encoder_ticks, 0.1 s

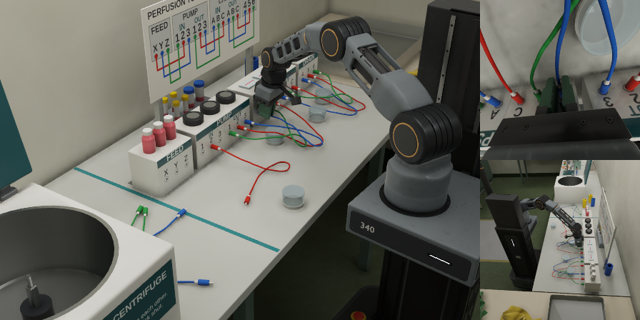R joints 110 61 62 6 48 -31, -142 -587 53, 2 -17 -98, 99 11 0, 11. Torso joints 464. Base. Camera 1169 427 903, -65 -55 -53, -64 77 -2
3304,2738,2757,2120,2598,1699,11,464,0,0,2048

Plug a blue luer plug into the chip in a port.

3296,2774,2689,2116,2624,1712,0,464,0,0,2048
